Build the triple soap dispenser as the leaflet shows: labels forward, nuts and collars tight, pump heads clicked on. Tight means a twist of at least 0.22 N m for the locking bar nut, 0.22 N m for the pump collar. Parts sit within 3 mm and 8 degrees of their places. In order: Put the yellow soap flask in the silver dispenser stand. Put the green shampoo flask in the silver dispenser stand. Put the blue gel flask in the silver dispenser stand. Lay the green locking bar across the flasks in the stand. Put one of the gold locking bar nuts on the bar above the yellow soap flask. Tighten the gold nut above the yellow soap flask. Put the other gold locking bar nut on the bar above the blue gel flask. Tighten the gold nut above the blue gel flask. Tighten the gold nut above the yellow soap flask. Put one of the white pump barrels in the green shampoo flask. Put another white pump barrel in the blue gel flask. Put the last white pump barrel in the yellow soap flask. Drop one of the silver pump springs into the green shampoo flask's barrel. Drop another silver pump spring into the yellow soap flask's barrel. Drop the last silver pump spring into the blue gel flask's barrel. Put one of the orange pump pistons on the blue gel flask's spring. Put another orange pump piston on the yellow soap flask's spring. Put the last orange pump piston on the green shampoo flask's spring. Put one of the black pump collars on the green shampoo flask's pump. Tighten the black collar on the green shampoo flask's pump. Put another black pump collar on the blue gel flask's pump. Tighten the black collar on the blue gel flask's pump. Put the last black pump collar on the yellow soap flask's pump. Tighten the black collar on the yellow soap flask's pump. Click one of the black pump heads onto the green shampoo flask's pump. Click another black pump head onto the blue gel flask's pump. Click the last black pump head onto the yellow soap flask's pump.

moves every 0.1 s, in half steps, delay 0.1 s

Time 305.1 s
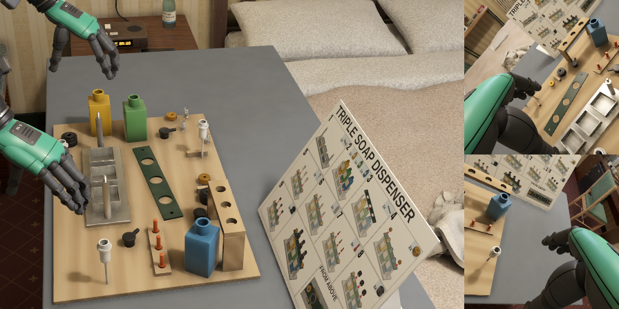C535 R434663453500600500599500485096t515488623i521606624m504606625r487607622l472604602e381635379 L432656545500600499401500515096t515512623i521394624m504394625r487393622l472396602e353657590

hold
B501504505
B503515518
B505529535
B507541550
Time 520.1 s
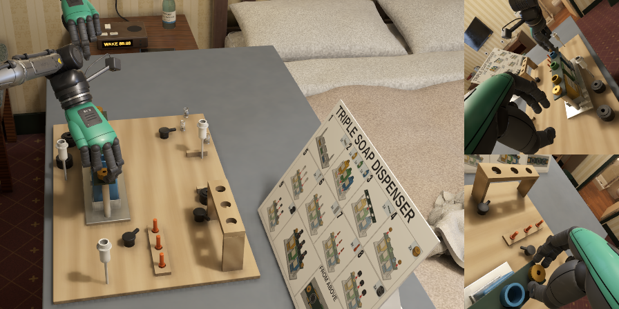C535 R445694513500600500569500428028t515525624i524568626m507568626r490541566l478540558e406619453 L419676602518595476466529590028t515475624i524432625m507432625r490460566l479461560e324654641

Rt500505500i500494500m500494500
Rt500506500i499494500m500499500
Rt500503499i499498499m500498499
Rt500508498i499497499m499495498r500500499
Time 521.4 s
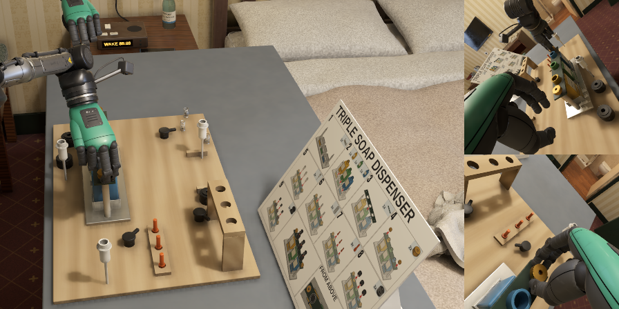C535 R445695512500600500538500408018t515530624i524562625m506563626r490540560l479540554e408620461 L419676602518595476466529590028t515475624i524432625m507432625r490460566l479461560e324654641

R501498498500588500500t502514496m500492497e511524535
R500498500500566500500t502515496i498492498
R500498500500536500500i498493498r499501499l500501499
Rm500491497
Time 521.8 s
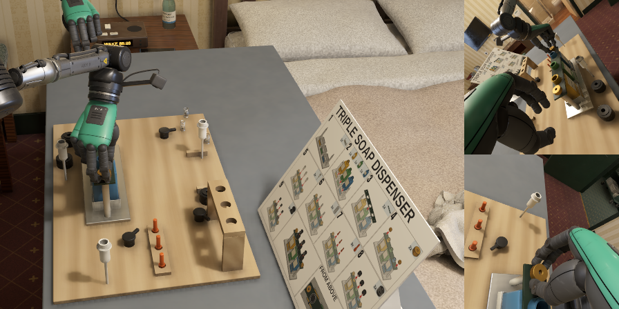C535 R446695512500600500475500403017t514530624i524561625m506564626r490541557l479541552e411626468 L419676602518595476466529590028t515475624i524432625m507432625r490460566l479461560e324655641

Rt502510497i499494498m500493497r500501499l500501499
R498498499500500500500r500502499
hold
Rt502508498i499496499m500495498r500501500
Rt500503500i500499500m500499500r500499500
Rt500499500i500501500m500501500
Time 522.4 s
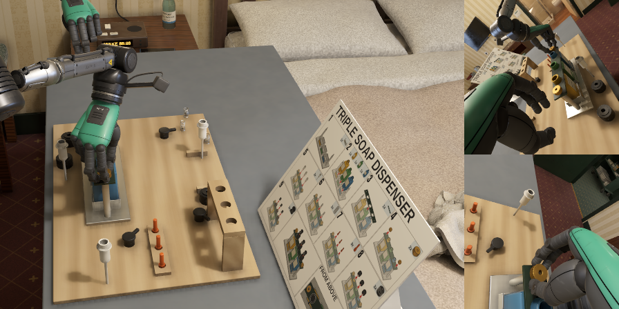C535 R445695512500600500469500405019t515529625i525562626m506564626r490543556l478542551e411626468 L419676602518595476466529590028t515475624i524432625m507432625r490460566l479461560e324655641

Ri500501500m500501500r500499500
Rt500499500i500502500m500502500
Rt500498500i500503500m500503500
Rt500496500i499506500m500504500r500499502l500499501
R500500500t500497500r500497503l500499503
Rt501499500i499502500m500501500r500499505l501497504
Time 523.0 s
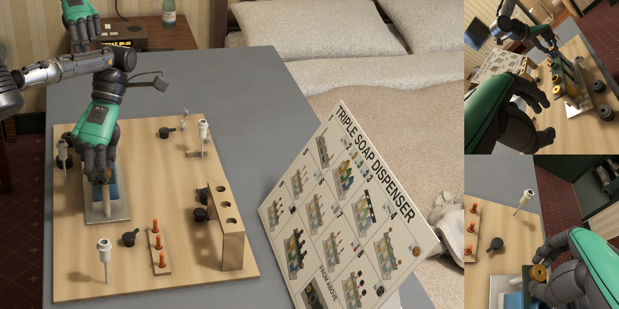C535 R445694512500600500469500405026t514526625i525566626m506568626r490542556l478541551e411626468 L419676602518595476466529590028t515475624i524432625m507432625r490460566l479461560e324655641

Rl501499505
R500498500500496500500r500500503
R500494500500476500500r500500502l500500502
R497490501500450500500r500500502l500500502e489478487
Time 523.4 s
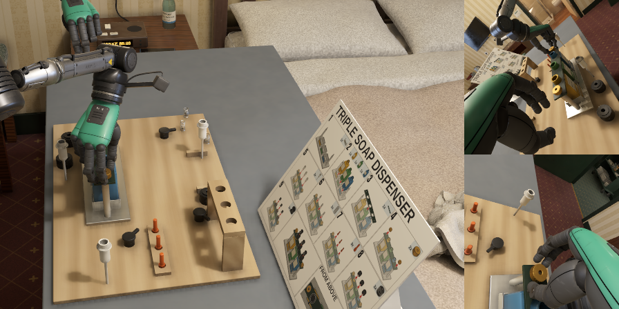C535 R446694512500600500471500404029t515525625i524568626m506569626r490540562l479540556e411626468 L419676602518595476466529590028t515475624i524432625m507432625r490460566l479461560e324655641

R497490501501424498500r500500502e483468476
R497492501501404498500r500500502l500500502e483466460
R498496499500396500500r500500502e484472444
R498498499500394500500r500500502
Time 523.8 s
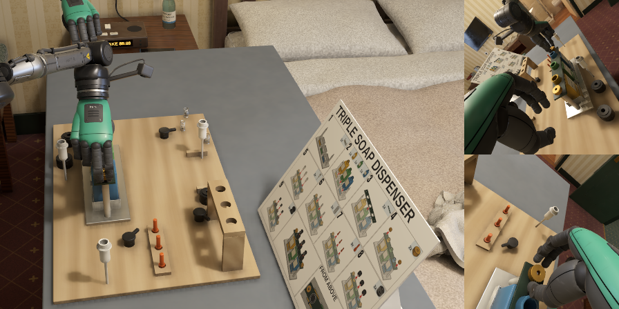C535 R445693513500600500522500402028t515525625i524568626m506569626r490540564l478539558e408621463 L419676602518595476466529590028t515475624i524432625m507432625r490460566l479461560e324654641

R498500499500392500500e484486422
R500498500500392500500
R498500499501394498500
R496504498501398498500e481520402
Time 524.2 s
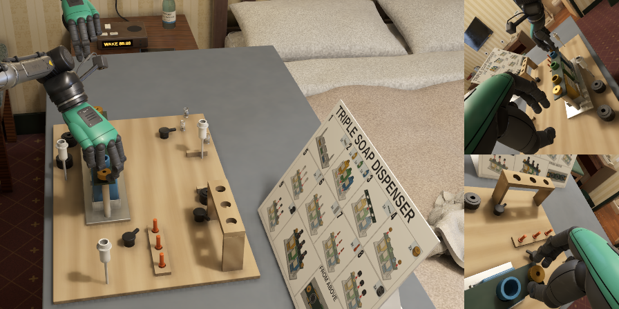C535 R445693513499600500585500447028t515525625i524568626m506569626r490540566l478539559e405618447 L419676602518595476466529590028t515475624i524432625m507432625r490460566l479461560e324654641

R498508499501414498500
R499510497500434500500
R501506498500464500500
hold
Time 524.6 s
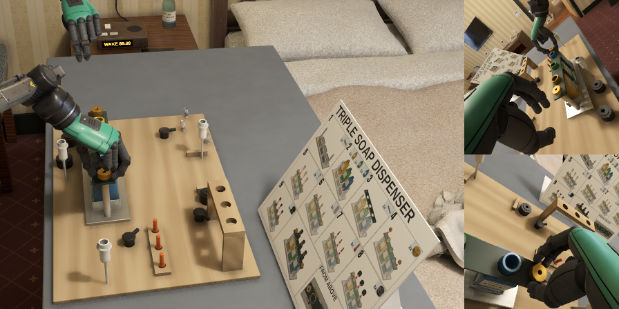C535 R445694513500600500600500508028t515525625i524568626m506569626r490540566l478539559e402623430 L419676602518595476466529590028t515475624i524432625m507432625r490460566l479461560e324655641

hold
hold
R500498500502500501500
Rt500504500i500496500m500496500
